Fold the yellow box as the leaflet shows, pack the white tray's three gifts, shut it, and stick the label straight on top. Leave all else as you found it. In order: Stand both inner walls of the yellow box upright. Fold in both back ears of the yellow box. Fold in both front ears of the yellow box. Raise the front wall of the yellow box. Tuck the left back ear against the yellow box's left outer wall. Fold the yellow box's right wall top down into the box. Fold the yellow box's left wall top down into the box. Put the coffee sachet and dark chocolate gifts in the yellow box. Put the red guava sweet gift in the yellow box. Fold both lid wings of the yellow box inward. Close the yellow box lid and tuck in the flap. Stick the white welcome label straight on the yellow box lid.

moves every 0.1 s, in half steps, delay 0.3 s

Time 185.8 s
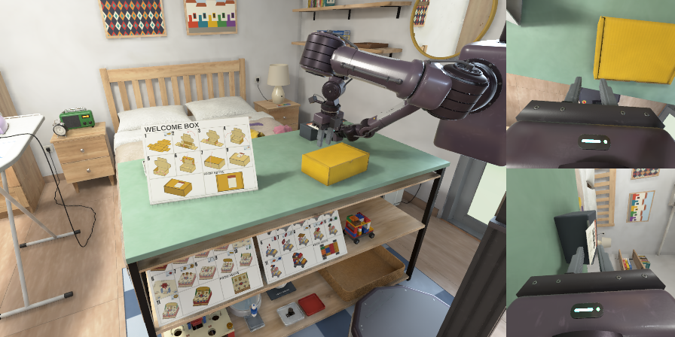C527 R596635630457518589492402516026e671574537 L567609506494599510585500553034e540522440

hold
hold
hold
R495508514
R494490500500500500500e558450552
R501462493e586428567
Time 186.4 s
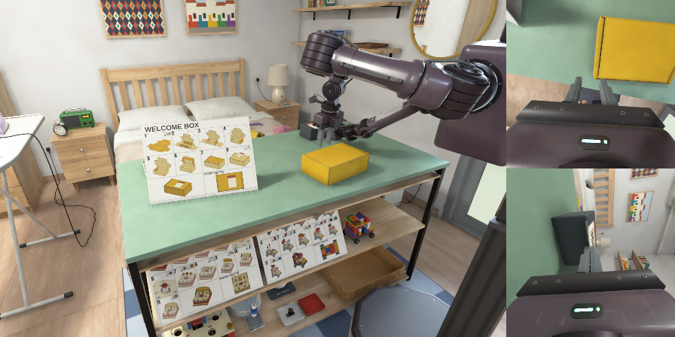C527 R596634630457517589492401515000e670575535 L568609506494599510585500553034e540522440

R528430488e611404577
R547434467500496500500
R572452461500496500500e636422545
R586470458500496500500e637446524
R588476453500496500500e636466507
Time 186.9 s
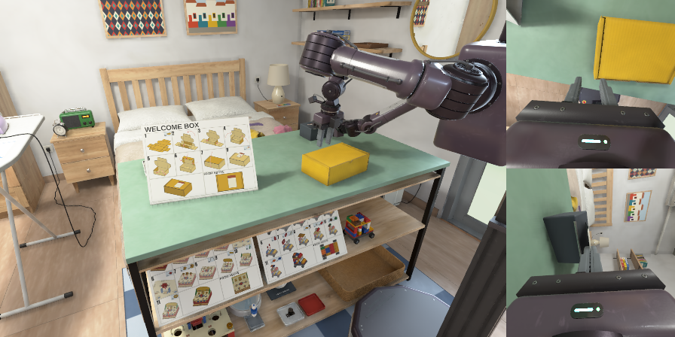C527 R598626626457517589492401515000e680566544 L567609506494599510585499553034e540522439

R582478448500496500500e630476493
R572486435501494501500e614486484
R563492424e600496476
R557500416501496501500e585502473
R554502413501496501500e577504471
